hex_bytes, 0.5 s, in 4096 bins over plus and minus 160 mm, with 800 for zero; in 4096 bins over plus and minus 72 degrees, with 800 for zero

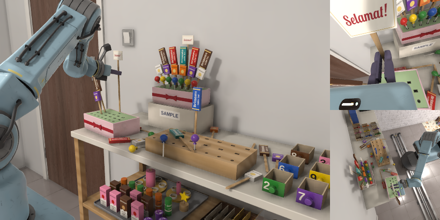R -198 142 1194, 68 24 70, 72 -1 -70, 7. Base. Camera 391, 0 25 97, 100 -1 0

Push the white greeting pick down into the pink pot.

7477F5803800800800FFD800800800
